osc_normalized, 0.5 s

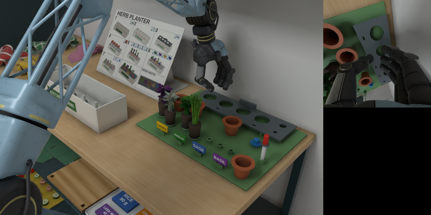R 897 -227 114, 15 -22 -96, 66 -71 26, 17, tips 0 -22 176, 30 19 178, 0 19 178, -30 20 178. Base. Camera -190 -374 662, 81 27 -51, 31 -95 0

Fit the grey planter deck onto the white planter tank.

[0.111, -0.632, -0.055, 0.086, 0.020, 0.466, 0.78, 0.000, 0.000, 0.000, 0.000, 0.000, 0.000, 0.000, 0.000, 0.000, 0.000, 0.000, 0.000, 0.000, 0.000, 0.000]
